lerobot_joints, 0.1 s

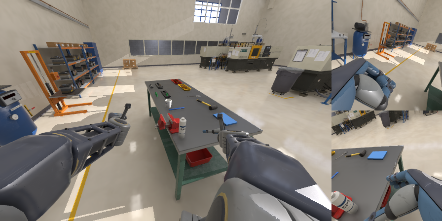R joints 35 -20 -15 140 70 12 0, 496 -377 298, 85 18 -50, 5 -96 -26, 81, tips 13 -10 103, 18 89 104, 3 90 105, -11 90 102. L joints -7 -8 10 129 67 -24 16, 673 45 361, 77 -48 -43, -55 -83 -5, 0, tips 18 -38 68, 15 -38 104, 5 -37 62, -9 -34 55. Torso joints 553. Camera 148 -26 669, 83 -25 -50, -29 -96 0
{"right_j1.pos": 35.2, "right_j2.pos": -19.5, "right_j3.pos": -14.7, "right_j4.pos": 140.5, "right_j5.pos": 69.8, "right_j6.pos": 12.4, "right_j7.pos": 0.4, "right_grip.pos": 100, "right_thumb_x.pos": 12.5, "right_thumb_y.pos": -10.3, "right_thumb_z.pos": 103.3, "right_index_x.pos": 17.8, "right_index_y.pos": 89.0, "right_index_z.pos": 104.3, "right_middle_x.pos": 3.3, "right_middle_y.pos": 89.6, "right_middle_z.pos": 105.3, "right_ring_x.pos": -10.6, "right_ring_y.pos": 89.9, "right_ring_z.pos": 102.2, "left_j1.pos": -7.1, "left_j2.pos": -8.5, "left_j3.pos": 9.6, "left_j4.pos": 128.6, "left_j5.pos": 66.9, "left_j6.pos": -24.2, "left_j7.pos": 15.7, "left_grip.pos": 0, "left_thumb_x.pos": 18.2, "left_thumb_y.pos": -37.6, "left_thumb_z.pos": 67.8, "left_index_x.pos": 14.8, "left_index_y.pos": -38.4, "left_index_z.pos": 103.6, "left_middle_x.pos": 5.1, "left_middle_y.pos": -36.7, "left_middle_z.pos": 62.5, "left_ring_x.pos": -8.5, "left_ring_y.pos": -33.8, "left_ring_z.pos": 55.4, "t1.pos": 553.0}

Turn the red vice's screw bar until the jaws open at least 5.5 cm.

{"right_j1.pos": 37.0, "right_j2.pos": -19.6, "right_j3.pos": -13.4, "right_j4.pos": 139.8, "right_j5.pos": 67.3, "right_j6.pos": 13.3, "right_j7.pos": 3.0, "right_grip.pos": 100, "right_thumb_x.pos": 12.5, "right_thumb_y.pos": -10.3, "right_thumb_z.pos": 103.3, "right_index_x.pos": 17.8, "right_index_y.pos": 89.0, "right_index_z.pos": 104.3, "right_middle_x.pos": 3.3, "right_middle_y.pos": 89.6, "right_middle_z.pos": 105.3, "right_ring_x.pos": -10.6, "right_ring_y.pos": 89.9, "right_ring_z.pos": 102.2, "left_j1.pos": -6.9, "left_j2.pos": -8.8, "left_j3.pos": 9.7, "left_j4.pos": 127.9, "left_j5.pos": 68.9, "left_j6.pos": -23.7, "left_j7.pos": 13.6, "left_grip.pos": 0, "left_thumb_x.pos": 18.1, "left_thumb_y.pos": -37.5, "left_thumb_z.pos": 67.8, "left_index_x.pos": 14.6, "left_index_y.pos": -38.1, "left_index_z.pos": 103.5, "left_middle_x.pos": 5.4, "left_middle_y.pos": -36.2, "left_middle_z.pos": 62.7, "left_ring_x.pos": -8.4, "left_ring_y.pos": -33.1, "left_ring_z.pos": 56.1, "t1.pos": 527.9}
